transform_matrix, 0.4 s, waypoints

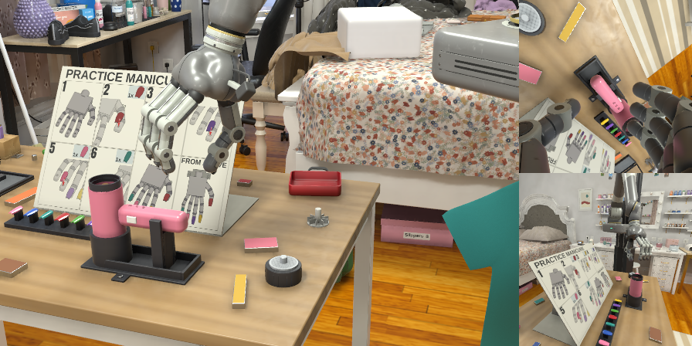R 307 523 202, 10 33 -94, -3 94 33, 69, tips 0 -47 176, 30 45 178, 0 45 178, -30 45 178. Base. Camera -633 968 558, 80 -49 -35, -53 -85 -2
matrix: -0.994 -0.029 0.102 0.307 0.006 0.943 0.333 0.523 -0.106 0.331 -0.938 0.202; gripper: 0.069; thumb: 0.000 -0.047 0.176; index: 0.030 0.045 0.178; middle: 0.000 0.045 0.178; ring: -0.030 0.045 0.178
base: 0.000 0.000 0.000

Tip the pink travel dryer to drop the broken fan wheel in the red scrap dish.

matrix: -0.864 -0.414 0.288 0.353 -0.321 0.891 0.321 0.570 -0.389 0.185 -0.902 0.202; gripper: 0.070; index: 0.030 0.046 0.178; middle: 0.000 0.046 0.178; ring: -0.030 0.046 0.178
